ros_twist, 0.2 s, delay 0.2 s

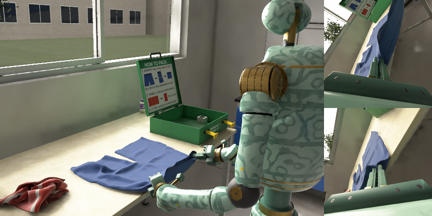R 437 -148 39, 95 0 -33, -25 -64 -73, 3. L 441 189 43, 73 -64 -23, -39 -12 -91, 4. Base. Camera -238 1140 684, 55 -79 -27, -82 -57 3

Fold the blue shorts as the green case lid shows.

right_twist: {linear: {x: -0.018, y: -0.003, z: -0.019}, angular: {x: 0.00, y: 0.00, z: 0.00}}
right_gripper: {position: 0.005}
left_twist: {linear: {x: -0.021, y: -0.003, z: -0.019}, angular: {x: 0.00, y: 0.00, z: 0.00}}
left_gripper: {position: 0.003}
cmd_vel: {linear: {x: 0.000, y: 0.000}, angular: {z: 0.00}}
